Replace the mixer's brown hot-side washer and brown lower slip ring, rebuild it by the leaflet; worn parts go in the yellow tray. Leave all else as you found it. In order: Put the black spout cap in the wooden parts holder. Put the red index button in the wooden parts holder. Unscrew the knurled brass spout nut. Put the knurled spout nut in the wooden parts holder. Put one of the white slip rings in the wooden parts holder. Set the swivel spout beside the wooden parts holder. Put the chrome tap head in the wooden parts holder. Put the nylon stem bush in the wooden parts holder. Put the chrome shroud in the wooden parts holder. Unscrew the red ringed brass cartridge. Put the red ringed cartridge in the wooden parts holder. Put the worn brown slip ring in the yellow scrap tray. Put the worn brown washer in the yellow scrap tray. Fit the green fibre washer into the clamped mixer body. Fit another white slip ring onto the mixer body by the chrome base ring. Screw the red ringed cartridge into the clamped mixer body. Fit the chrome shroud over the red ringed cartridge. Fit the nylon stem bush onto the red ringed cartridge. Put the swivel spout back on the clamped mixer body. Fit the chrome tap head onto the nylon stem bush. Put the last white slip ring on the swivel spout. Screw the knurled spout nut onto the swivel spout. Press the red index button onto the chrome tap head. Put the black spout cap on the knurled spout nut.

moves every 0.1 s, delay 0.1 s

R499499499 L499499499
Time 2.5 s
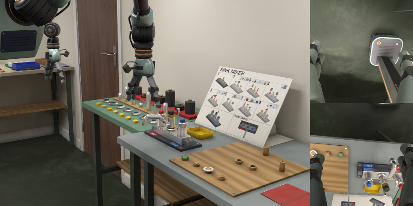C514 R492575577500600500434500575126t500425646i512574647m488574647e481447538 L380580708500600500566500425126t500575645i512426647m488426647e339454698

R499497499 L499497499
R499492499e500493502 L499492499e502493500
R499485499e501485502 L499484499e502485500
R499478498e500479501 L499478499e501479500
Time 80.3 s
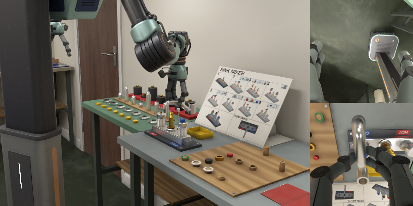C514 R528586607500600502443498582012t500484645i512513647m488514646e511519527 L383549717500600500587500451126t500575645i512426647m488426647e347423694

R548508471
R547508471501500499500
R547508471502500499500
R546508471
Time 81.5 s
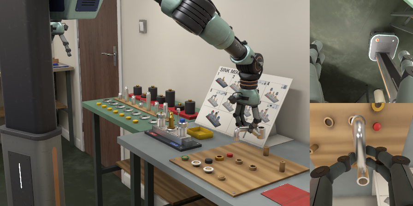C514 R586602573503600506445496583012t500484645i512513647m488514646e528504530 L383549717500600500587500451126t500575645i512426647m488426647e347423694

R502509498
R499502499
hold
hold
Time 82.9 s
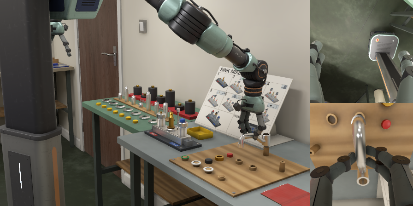C514 R587606573504600506445497584012t500484645i512513647m488514646e527508532 L383549717500600500587500451126t500575645i512426647m488426647e347423694

R498504499
R500502500
R501501501
R502499501499500501500
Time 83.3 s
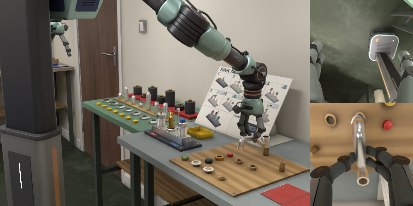C514 R587608573505600505445498584012t500484645i512513647m488514646e526510533 L383549717500600500587500451126t500575645i512426647m488426647e347423694

R502498500498500503500
R502498501497500504500
R501500502497500504500
R500499501498500503500
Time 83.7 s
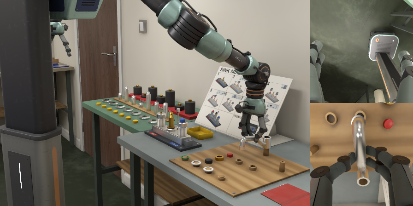C514 R588608573500600502445498584012t500484645i512513647m488514646e527513539 L383549717500600500587500451126t500575645i512426647m488426647e347423694

hold
hold
hold
R499498499
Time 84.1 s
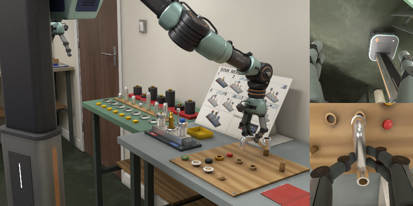C514 R589609574498600501445498584012t500484645i512513647m488514646e527513540 L383549717500600500587500451126t500575645i512426647m488426647e347423694

R499499499
R499505500
R499511500
R499514500
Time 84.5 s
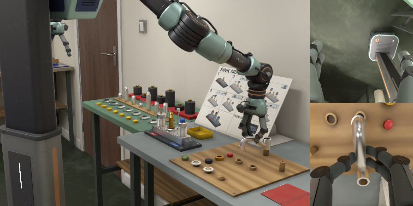C514 R589610573498600501445498584012t500484645i512513647m488514646e527515542 L383549717500600500587500451126t500575645i512426647m488426647e347423694

R499511500
R499506499
hold
hold
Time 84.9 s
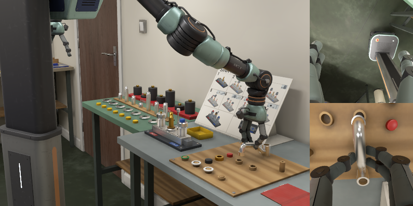C514 R589615574498600501445498584012t500484645i512513647m488514646e526517545 L383549717500600500587500451126t500575645i512426647m488426647e347423694

hold
hold
R499499499t500517493i500486494m500486494
Rt500506498i500495498m500495498
R499499500t500499500i500501500m500501500
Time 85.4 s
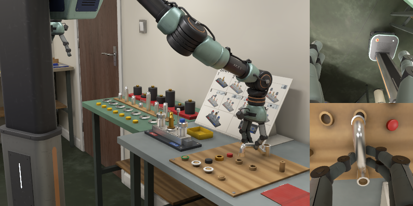C514 R589615573498600501445498584012t500484645i512513647m488514646e526517546 L383549717500600500587500451126t500575645i512426647m488426647e347423694

Rt500498500i500502500m500502500
Rt500497500i500503500m500503500
Rt500497500i500504500m500504500
Rt500489500i500513500m500512500
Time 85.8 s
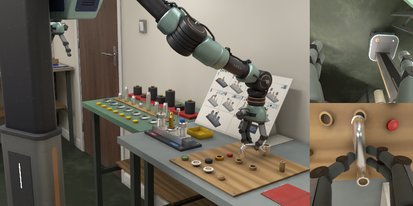C514 R589615574498600501445498584018t500481646i512516647m488517646e526517546 L383549717500600500587500451126t500575645i512426647m488426647e347423694

R499498499t500486500i500516500m500515500
R499491499
R498482499
R498473500
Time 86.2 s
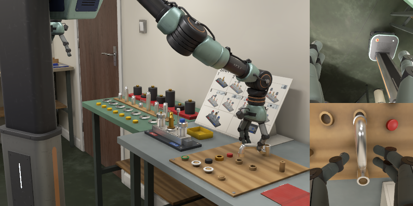C514 R589613574498600501445499584046t500468646i512531647m488531647e527515542 L383549717500600500587500451126t500575645i512426647m488426647e347423694

R495470503
R485471512
R474474523
R466480530
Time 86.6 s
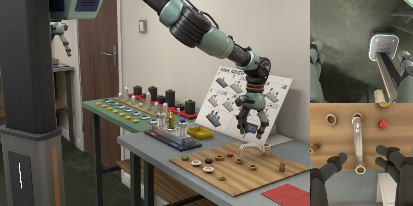C514 R585601577498600500445499584049t500466646i512533647m488532647e528507533 L383549717500600500587500451126t500575645i512426647m488426647e347423694

R463484534
R461487535
R460490536500500500500
R459492536
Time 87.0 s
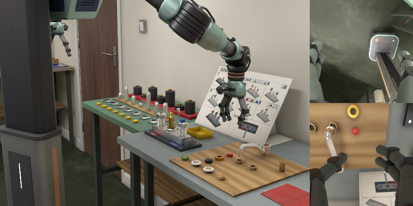C514 R569595591499600500445499584049t500466646i512533647m488532647e526509531 L383549717500600500587500451126t500575645i512426647m488426647e348423694

R459493537
R460494537
R460494538
R460495536
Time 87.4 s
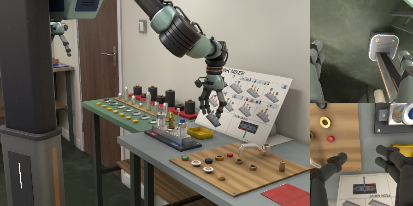C514 R552593607499600500445499584049t500466646i512533647m488532647e516523538 L383549717500600500587500451126t500575645i512426647m488426647e347423694

R460496536500500499500
R460497536
R460497536
R460498537
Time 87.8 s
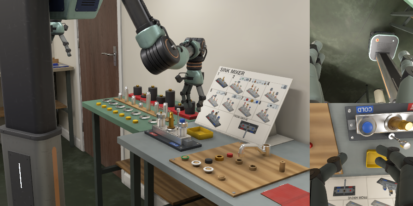C514 R535591623500600500445500584049t500466646i512533647m488532647e499537553 L383549717500600500587500451126t500575645i512426647m488426647e347423694

R461500536
R460503535
R460506535
R466511531
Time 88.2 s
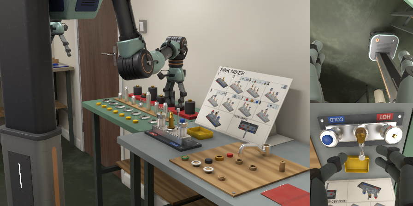C514 R518592639499600500445500584049t500466646i512533647m488532647e478543571 L383549717500600500587500451126t500575645i512426647m488426647e347423694

R472517526
R483523515
R493526505
R499524499
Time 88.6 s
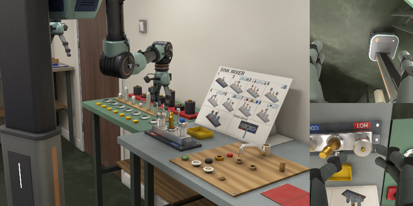C514 R508600648500600500445500584049t500466646i512533647m488532647e469543579 L382549717500600500587500451126t500575645i512426647m488426647e347423694

R501518498
R501509498
R500503499
hold
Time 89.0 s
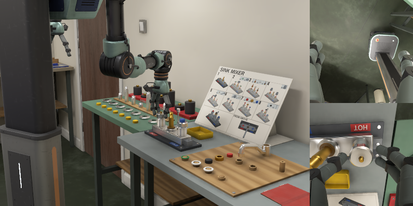C514 R508607648500600500445500584049t500466646i512533647m488532647e469543579 L383549717500600500587500451126t500575645i512426647m488426647e347423694

hold
hold
hold
R501499498
R502500497
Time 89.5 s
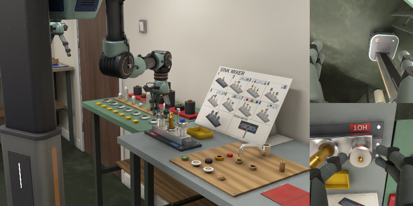C514 R508607649500600500445500584049t500466646i512533647m488532647e469543579 L383549717500600500587500451126t500575645i512426647m488426647e347423694

hold
hold
hold
Rt500505500i500494500m500495500
R499500500
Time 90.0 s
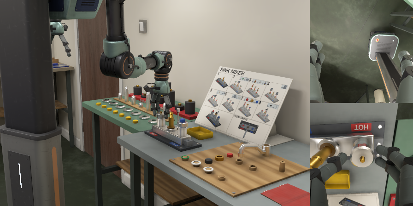C514 R508607648500600500445500584049t500467646i512533647m488532647e470543578 L383549717500600500587500451126t500575645i512426647m488426647e347423694

R499500500500500499500t500505500i500494500m500495500
Rt500506500i500494500m500495500
R500499498500500500500t500506500i500494500m500495500
Rt500501500i500494500m500495500
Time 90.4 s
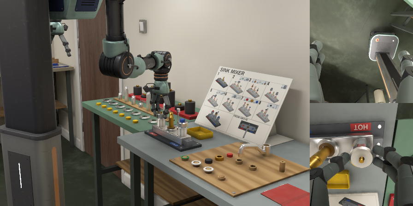C514 R508607648501600500445500584036t500473646i512526647m488526647e469543579 L383549717500600500587500451126t500575645i512426647m488426647e347423694

Rt500503499i500497499m500498500
Rt500509497i500494497m500495498
Rt500515496i500491497m500492498
R501499499t500515495i500490497m500491497
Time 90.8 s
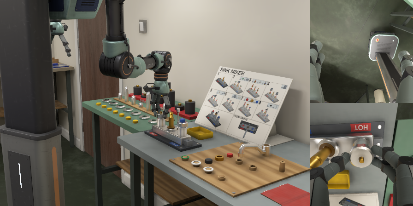C514 R508607648500600500445500584034t500473646i512524647m488524647e469543579 L383549717500600500587500451126t500575645i512426647m488426647e347423694

R501495499i500489497
R500489499m500490497
R500482499
R500477498
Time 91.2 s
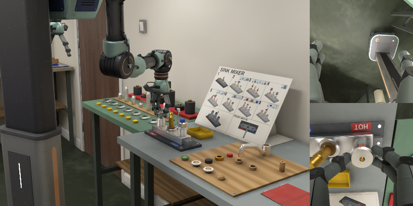C514 R508604648500600500445500584033t500474645i512524647m488525646e469543578 L383549717500600500587500451126t500575645i512426647m488426647e347423694

R502476497
R506478494
R517478486
R528477478
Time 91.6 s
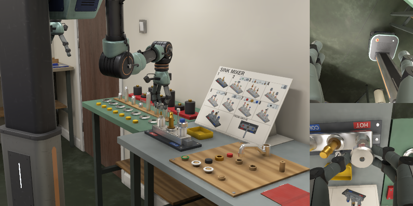C514 R510595647500600500445500584033t500475645i512525647m488525646e472543576 L383549717500600500587500451126t500575645i512426647m488426647e347423694

R537481471
R541489468
R543500465
R541510466
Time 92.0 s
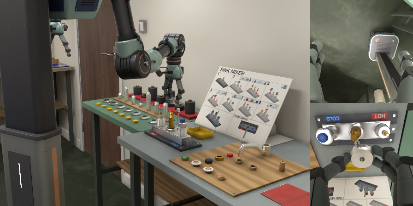C514 R526589635500600500445500584033t500475645i512524647m488525646e492541562 L383549717500600500587500451126t500575645i512426647m488426647e347423694

R540517467
R539520469
R539524469
R537525470
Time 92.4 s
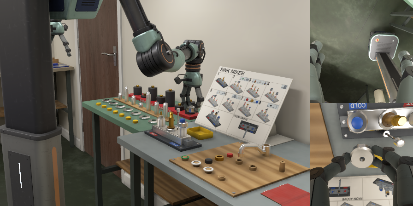C514 R543597622500600500445500584033t500474645i512524647m488525646e507533551 L383549717500600500587500451126t500575645i512426647m488426647e347423694

R537527470
R537529470
R536530472
R534530473
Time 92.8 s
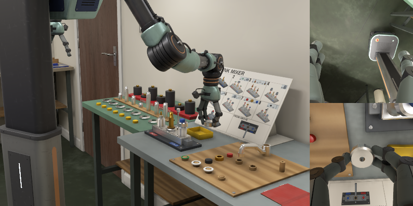C514 R559609609500600500445500584033t500474645i512524647m488525646e513529549 L383549717500600500587500451126t500575645i512426647m488426647e347423694

R528529477
R522528481
R512522489
R505515494
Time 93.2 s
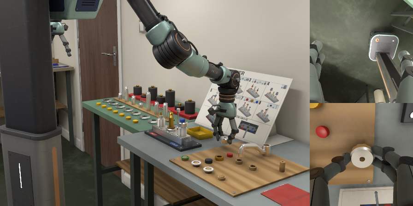C514 R571622601499600500445499584033t500474645i512524647m488525646e516529555 L383549717500600500587500451126t500575645i512426647m488426647e347423694

R501508498
hold
hold
hold
